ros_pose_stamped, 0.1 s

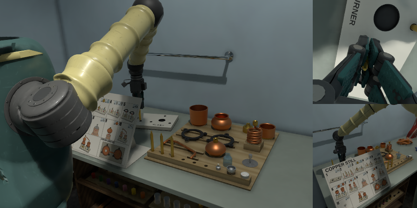R 800 172 876, 0 0 -100, 95 32 0, 3. Camera -266 -781 1397, 74 58 -34, 60 -80 -6
pose: {position: {x: 0.8003, y: 0.1724, z: 0.8757}, orientation: {x: -0.583, y: -0.813, z: 0.001, w: 0.000}}
gripper: {position: 0.0026}

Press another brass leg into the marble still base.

pose: {position: {x: 0.8001, y: 0.1719, z: 0.8758}, orientation: {x: -0.583, y: -0.813, z: 0.001, w: 0.000}}
gripper: {position: 0.0000}
